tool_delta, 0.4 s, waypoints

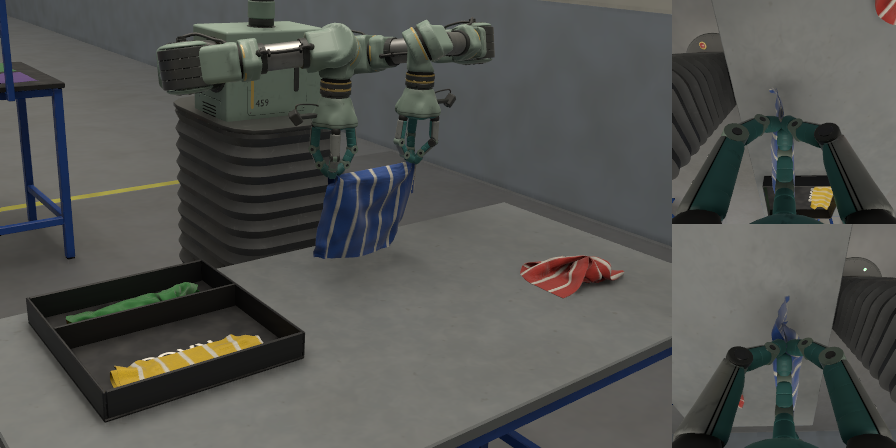R 9 431 1493, 0 100 0, -9 0 100, 2, tips 0 -5 146, 6 7 146, -10 6 143. L 182 431 1621, 0 100 0, 91 0 -42, 0, tips 0 4 146, 6 -8 146, -8 -3 142. Base. Camera 655, 1 34 94, 100 -4 0

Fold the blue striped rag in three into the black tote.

R487485458500500500521t500525483i471479474m522487483 L496517458500500499524t500476483i471521475m520511484 B500500500
